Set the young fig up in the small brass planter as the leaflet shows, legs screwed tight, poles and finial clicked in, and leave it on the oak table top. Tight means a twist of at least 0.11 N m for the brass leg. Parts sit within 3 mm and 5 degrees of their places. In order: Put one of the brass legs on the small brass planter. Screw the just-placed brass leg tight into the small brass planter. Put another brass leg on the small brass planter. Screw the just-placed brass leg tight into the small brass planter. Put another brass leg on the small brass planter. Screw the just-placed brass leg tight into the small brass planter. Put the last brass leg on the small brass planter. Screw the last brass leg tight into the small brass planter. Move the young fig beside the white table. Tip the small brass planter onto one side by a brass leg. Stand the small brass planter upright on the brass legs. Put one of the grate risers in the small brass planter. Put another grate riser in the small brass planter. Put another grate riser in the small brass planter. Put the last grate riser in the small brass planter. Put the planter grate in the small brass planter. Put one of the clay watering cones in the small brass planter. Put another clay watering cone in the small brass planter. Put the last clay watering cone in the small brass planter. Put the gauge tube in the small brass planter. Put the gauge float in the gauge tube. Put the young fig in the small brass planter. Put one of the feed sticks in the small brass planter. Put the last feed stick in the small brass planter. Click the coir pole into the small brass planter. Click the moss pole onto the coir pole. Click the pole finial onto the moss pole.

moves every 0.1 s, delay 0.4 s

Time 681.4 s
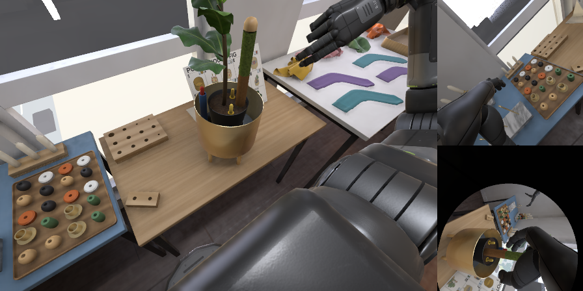C553 R552550360456579544429500430046t515516624i523577625m506577626r490540566l479539559e605566311 L361581247500600500536500407096t515531612i521376612m504375613r487375610l471379589e385547150 E464552

R498499500497522507500
R498500500497524508500
R498500500497525508500
R498500500497524508500
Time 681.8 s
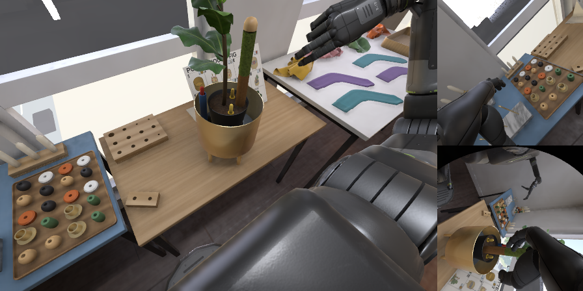C553 R552550360460578548420496440046t515516624i523577625m506577626r490540566l479539559e605569310 L361581247500600500536500407096t515531612i521376612m504375613r487375610l471379589e385547150 E464552

R498499500497523507500
R498499500497521507500e500512489
R498499500498516505500
R498500501499510503500
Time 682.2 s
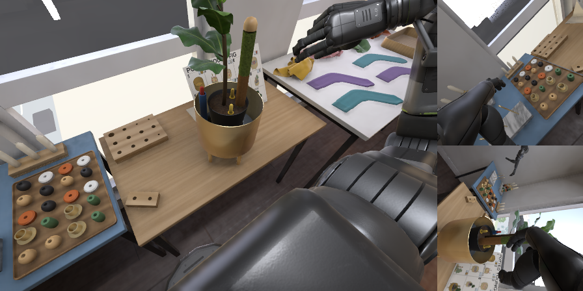C553 R552550360469576557406484471046t515516624i523577625m506577626r490540566l479539559e604578306 L361581247500600500536500407096t515531612i521376612m504375613r487375610l471379589e385547150 E464552

hold
R499500501500501501500
hold
hold
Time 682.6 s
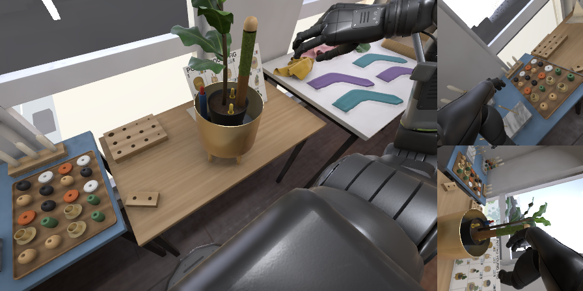C553 R552549359479576561403475497046t515516624i523577625m506577626r490540566l479539559e604583302 L361581247500600500536500407096t515531612i521376612m504375613r487375610l471379589e385547150 E464552

hold
hold
hold
hold
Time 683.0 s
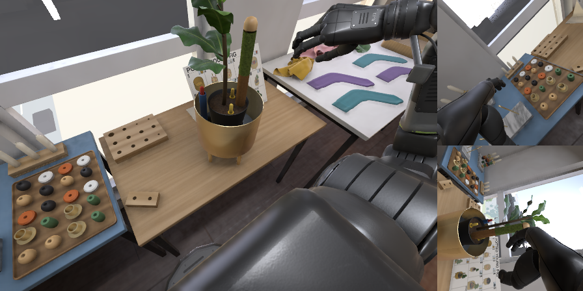C553 R552550360479576561404474500046t515516624i523577625m506577626r490540566l479539559e603584302 L361581247500600500536500407096t515531612i521376612m504375613r487375610l471379589e385547150 E464552

hold
hold
hold
hold
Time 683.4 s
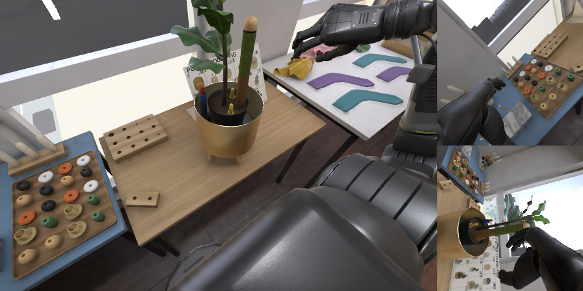C553 R552550360479576561404474500046t515516624i523577625m506577626r490540566l479539559e603584302 L361581247500600500536500407096t515531612i521376612m504375613r487375610l471379589e385547150 E464552

hold
hold
hold
hold
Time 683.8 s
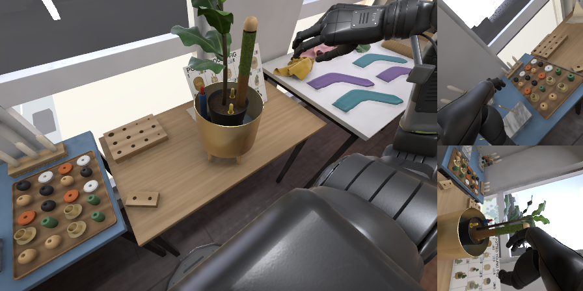C553 R552550360479576561404474500046t515516624i523577625m506577626r490540566l479539559e603584302 L361581247500600500536500407096t515531612i521376612m504375613r487375610l471379589e385547150 E464552

done
